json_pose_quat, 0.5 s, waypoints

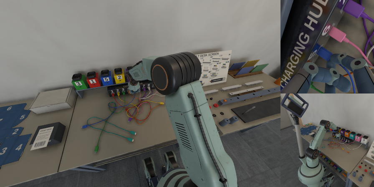R 607 111 56, 34 -4 -94, -94 0 -34, 21, tips 0 28 102, 6 12 146, -7 13 146. Base. Camera 57 192 644, 64 -16 -75, -24 -97 0
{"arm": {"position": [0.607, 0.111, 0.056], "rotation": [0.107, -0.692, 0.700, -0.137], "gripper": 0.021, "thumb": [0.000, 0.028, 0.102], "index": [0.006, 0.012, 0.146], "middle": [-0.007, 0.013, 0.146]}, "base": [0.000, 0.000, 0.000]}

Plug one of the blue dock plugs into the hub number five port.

{"arm": {"position": [0.605, 0.112, 0.054], "rotation": [0.112, -0.689, 0.702, -0.140], "gripper": 0.002, "index": [-0.001, -0.002, 0.140], "middle": [-0.001, -0.001, 0.141]}}
